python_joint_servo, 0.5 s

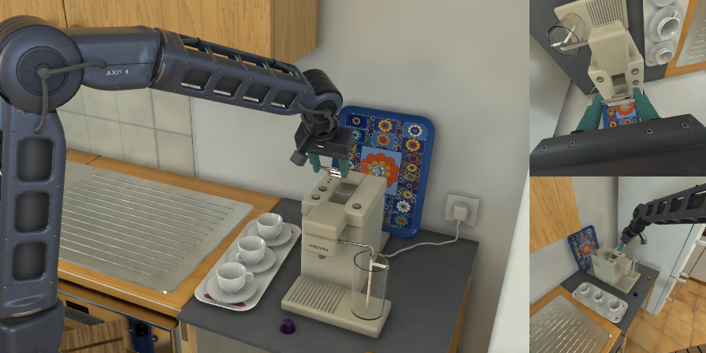R joints -29 7 -17 104 23 47 -45, 788 131 344, 33 32 -89, -71 71 0, 52. Camera 289 -895 921, 29 84 -46, 95 -33 -1
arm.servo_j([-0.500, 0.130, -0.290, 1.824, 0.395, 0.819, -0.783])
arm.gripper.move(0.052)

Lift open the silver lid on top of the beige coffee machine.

arm.servo_j([-0.588, 0.297, -0.341, 1.453, 0.277, 1.130, -0.595])
arm.gripper.move(0.042)
